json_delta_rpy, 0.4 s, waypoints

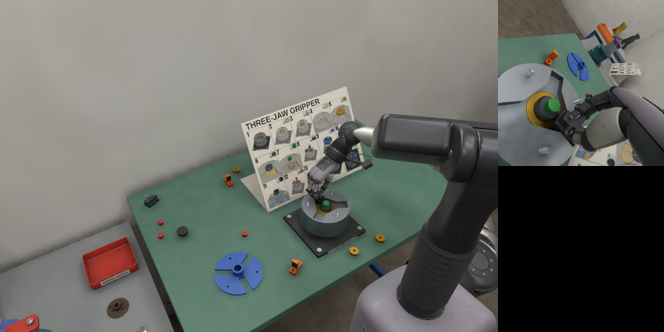R 501 -176 961, 5 6 -100, -5 100 6, 11, tips 13 27 104, 20 50 105, 6 50 105, -8 36 47. Base. Camera -87 348 1721, 68 -35 -64, -49 -87 -5

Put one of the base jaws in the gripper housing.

{"arm": {"position": {"x": 1.5, "y": 0.5, "z": -5.1}, "rotation": {"roll": -1.5, "pitch": 1.4, "yaw": -0.1}, "grip": 0.00, "thumb": {"thumb_x": 1.9, "thumb_y": 19.2, "thumb_z": -7.8}, "index": {"index_x": -2.1, "index_y": -9.4, "index_z": -4.2}, "middle": {"middle_x": -1.7, "middle_y": -10.0, "middle_z": -4.6}, "ring": {"ring_x": 0.0, "ring_y": -0.4, "ring_z": 0.3}}, "base": {"forward": -0.1, "left": 0.0, "turn_left": 0.0}}
